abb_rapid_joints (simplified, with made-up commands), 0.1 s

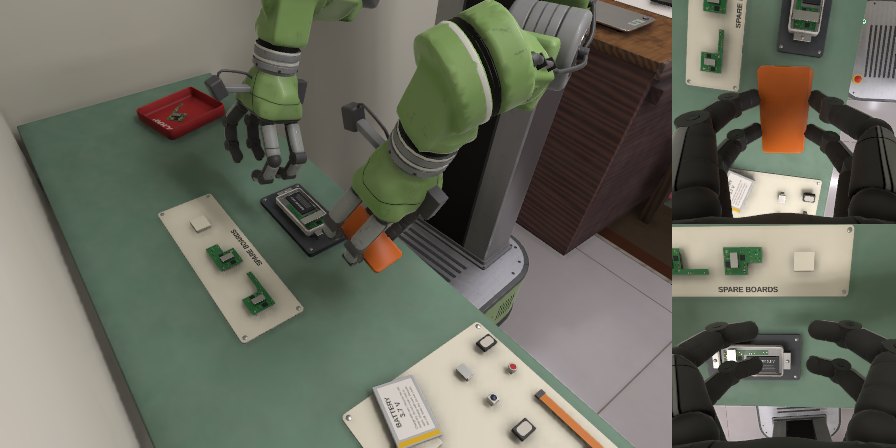R joints -32 -11 54 68 131 118 -96, 499 17 82, 29 0 -96, -7 -100 -2, 40, tips 19 -28 131, 18 28 130, -18 28 130, -18 -28 131. L joints 17 -8 55 66 135 157 106, 486 230 108, 2 -36 -93, -100 -2 -1, 40, tips 18 28 147, 18 -28 146, -18 -28 146, -18 28 146. Torso joints 614. Base. Camera 782 510 503, -48 -54 -69, -76 66 1
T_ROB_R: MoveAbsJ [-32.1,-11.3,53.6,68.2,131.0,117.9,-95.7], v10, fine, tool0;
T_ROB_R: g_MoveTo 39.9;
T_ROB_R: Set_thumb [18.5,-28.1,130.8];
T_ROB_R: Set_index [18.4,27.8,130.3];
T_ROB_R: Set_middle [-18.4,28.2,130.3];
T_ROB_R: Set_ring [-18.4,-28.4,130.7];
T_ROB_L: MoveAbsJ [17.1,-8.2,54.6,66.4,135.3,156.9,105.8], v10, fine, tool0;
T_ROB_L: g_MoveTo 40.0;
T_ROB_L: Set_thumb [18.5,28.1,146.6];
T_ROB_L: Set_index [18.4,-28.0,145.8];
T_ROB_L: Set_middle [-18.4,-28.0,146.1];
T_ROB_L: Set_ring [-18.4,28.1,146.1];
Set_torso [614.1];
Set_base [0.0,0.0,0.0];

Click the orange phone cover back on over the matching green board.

T_ROB_R: MoveAbsJ [-28.8,-17.6,52.8,76.9,132.6,107.9,-95.2], v400, fine, tool0;
T_ROB_R: g_MoveTo 39.8;
T_ROB_R: Set_index [18.4,27.7,130.0];
T_ROB_R: Set_middle [-18.4,29.2,130.1];
T_ROB_R: Set_ring [-18.4,-28.6,130.8];
T_ROB_L: MoveAbsJ [6.6,-11.7,53.2,73.6,130.8,154.3,113.9], v500, fine, tool0;
T_ROB_L: g_MoveTo 25.0;
T_ROB_L: Set_thumb [18.5,14.8,143.4];
T_ROB_L: Set_index [19.4,-8.4,139.8];
T_ROB_L: Set_middle [-17.4,-8.1,140.1];
T_ROB_L: Set_ring [-17.4,8.9,140.1];
